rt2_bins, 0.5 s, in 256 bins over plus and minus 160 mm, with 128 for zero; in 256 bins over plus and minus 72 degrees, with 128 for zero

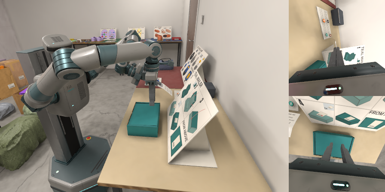R 689 -84 973, 0 0 -100, 19 -98 -1, 34. L 668 131 975, 88 17 -43, 43 9 90, 0. Base. Camera 893 -749 1367, -31 83 -46, 94 33 -4

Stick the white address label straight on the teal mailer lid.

0 128 127 128 128 128 128 186 101 22 123 128 128 128 255 128 128 128
